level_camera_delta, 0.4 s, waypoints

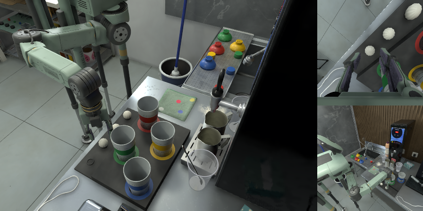R -208 693 506, 0 100 1, 96 0 29, 52. Base. Camera 1578, 0 73 68, 100 0 0

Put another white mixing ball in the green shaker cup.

R500508500500500500500 B500500500
